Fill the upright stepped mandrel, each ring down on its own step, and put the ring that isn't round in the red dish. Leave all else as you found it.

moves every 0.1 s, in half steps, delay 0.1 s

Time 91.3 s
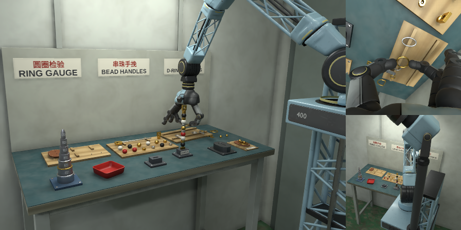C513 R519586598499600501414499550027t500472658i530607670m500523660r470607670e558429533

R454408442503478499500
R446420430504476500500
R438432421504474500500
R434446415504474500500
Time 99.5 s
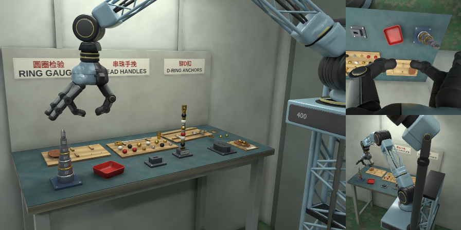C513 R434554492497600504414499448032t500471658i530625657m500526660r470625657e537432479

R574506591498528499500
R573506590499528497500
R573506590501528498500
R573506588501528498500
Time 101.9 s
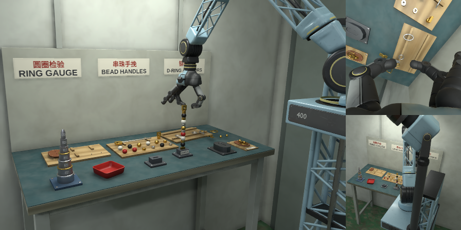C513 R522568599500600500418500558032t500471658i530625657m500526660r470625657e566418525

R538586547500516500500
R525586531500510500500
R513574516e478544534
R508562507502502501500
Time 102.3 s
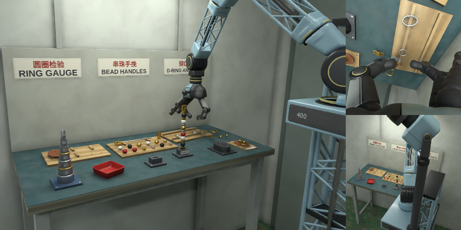C513 R530585608500600499425501566032t500471658i530625657m500526660r470625657e563428537

R503542503
R502528501
R500512500
hold
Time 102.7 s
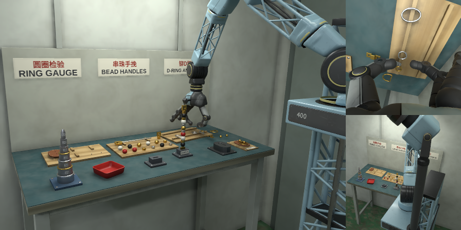C513 R530593609500600500425500566032t500471658i530625657m500526660r470625657e560434541

hold
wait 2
R499512497
R499526497
R500536496
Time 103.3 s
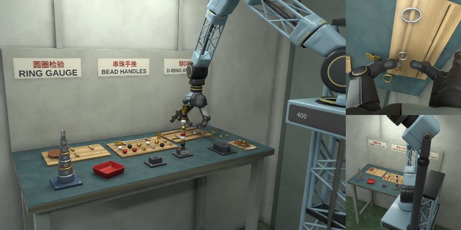C513 R530594609500600500425500566032t500471658i530625657m500526660r470625657e560435542

R501534496
R501526496
R501518498
hold
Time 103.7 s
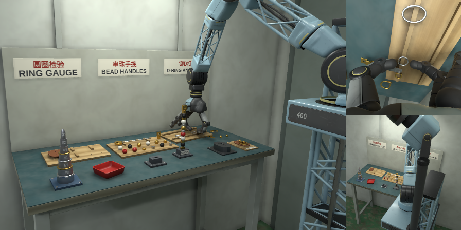C513 R530600608500600500425500566032t500471658i530625657m500526660r470625657e558439544

hold
hold
hold
R500500500t500502500m500498500
Rt500505500m500495500
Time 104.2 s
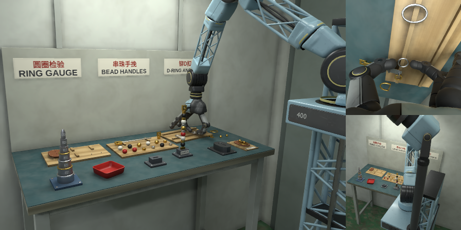C513 R530601608500600500425500566032t500471658i530625657m500526660r470625657e558439545

hold
Rt500504500m500495500
Rt500503500m500495500
Rt500503500m500495500
R500500500t500500499i500498502m500498499r500498501
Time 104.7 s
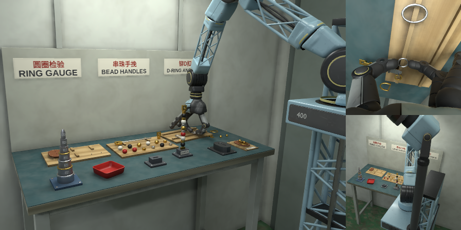C513 R530601608500600500425500566022t500476658i530625657m500521660r470625657e558439545

Ri500494505m500498498r500494505
Ri500493506m500498498r500493506
Rt500502499i500492506m500496499r500494505
Ri500492506r500493505
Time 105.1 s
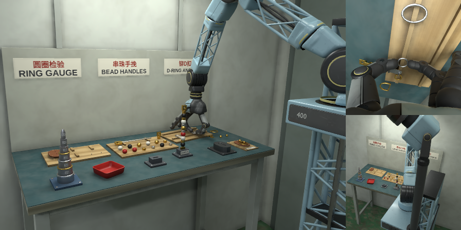C513 R530601608500600500425500566021t500475658i530620661m500520660r470620661e558439545

Ri500493505r500493505
R500500500
hold
R500490500t500503499i500497502r500497502
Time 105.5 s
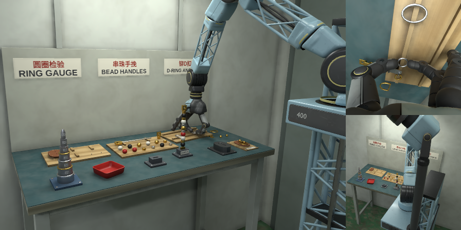C513 R530601608500600500425500566021t500475658i530612666m500520660r470612666e558439545

R498472499i500496503m500496498r500496502
R497446497i500495503r500496503
R495422492500498500500r500496502
R487406482502494501500i500497502r500497502
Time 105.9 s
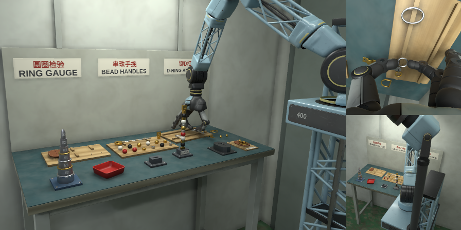C513 R530596608500600500425500566021t500476658i530609669m500520660r470608669e559436542

R478396472503490499500
R468398460503484499500
R459404450503480499500
R452416441503476499500
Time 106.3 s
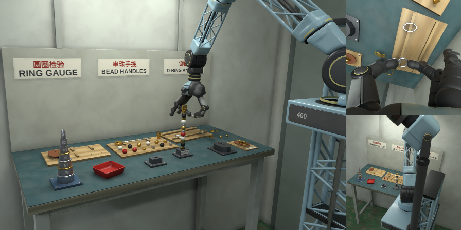C513 R526576603499600502421498561021t500476658i530606671m500520660r470606671e563423531

R444426434503474499500
R439440423503474499500
R435450419504474500500
R432460414504472500500
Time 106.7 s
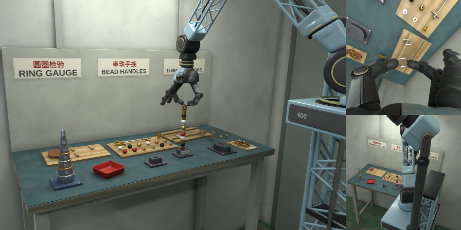C513 R515561590499600504411497546021t500476658i530606671m500520660r470606671e566414518

R429468413504472500500
R429478413504474500500
R427484412504474500500
R427490410503474499500
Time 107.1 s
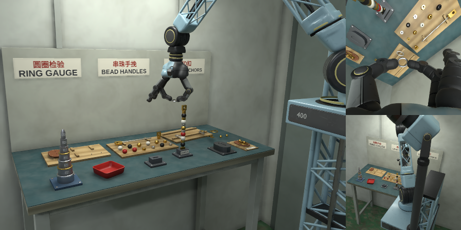C513 R501554573498600507404496529021t500476658i530606671m500520660r470606671e566411506

R427494410503472499500
R427496410504472500500
R426496409504474501500
R426496407504474501500
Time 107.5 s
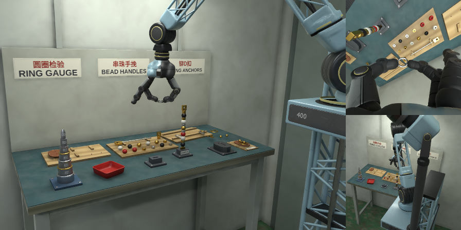C513 R486553555497600510401497510021t500476658i530606671m500520660r470606671e562411498

R427496410504474501500
R427496410504472501500
R427498410504472500500
R427498412504474500500
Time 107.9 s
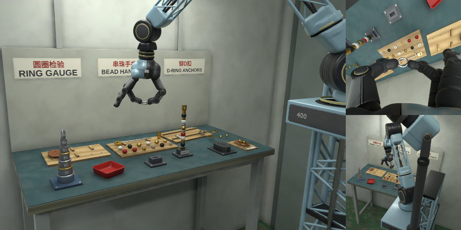C513 R471552537495599512400496491021t500476658i530606671m500520660r470606671e558413490

R427498412504474501500
R427496410504474501500
R427496410506472502500
R427496410506472502500
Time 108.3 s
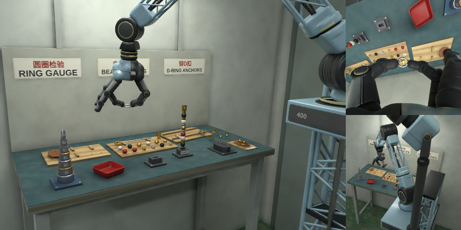C513 R456551519493599514404497473021t500476658i530606671m500520660r470606671e552417483

R427498410504474501500
R427498410504474501500
R427500410504474500500
R427502410504474500500
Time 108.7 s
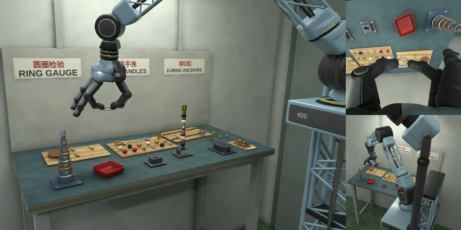C513 R441551501490598515411498455021t500476658i530606671m500520660r470606671e546423475

R427502410504476501500
R430504415503480503500
R436504422501486503500
R445508432502492501500
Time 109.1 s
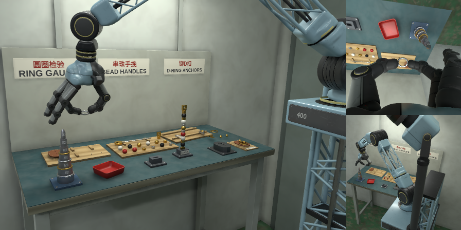C513 R427551483488598516419500441021t500476658i530606671m500520660r470606671e539431468

R455512444500496500500
R468514460
R479512477499498502500
R489508489
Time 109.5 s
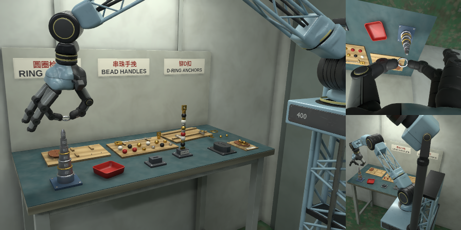C513 R417553471487598516422500438021t500476658i530606671m500520660r470606671e532440464

hold
hold
R502500501
hold
